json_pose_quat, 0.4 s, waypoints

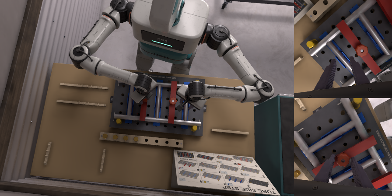R 387 -13 928, 0 0 -100, -89 46 0, 47. L 357 200 951, 0 0 -100, -32 -95 0, 41. Base. Camera 659 95 2110, -23 -8 -97, -30 95 -1
{"right": {"position": [0.387, -0.013, 0.928], "rotation": [0.001, -0.518, 0.855, 0.001], "gripper": 0.047}, "left": {"position": [0.357, 0.200, 0.951], "rotation": [0.001, -0.986, 0.164, 0.001], "gripper": 0.041}, "base": [0.000, 0.000, 0.000]}

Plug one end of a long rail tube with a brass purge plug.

{"right": {"rotation": [-0.001, -0.563, 0.827, -0.003], "gripper": 0.000}, "left": {"rotation": [0.000, -0.986, 0.164, 0.001]}}
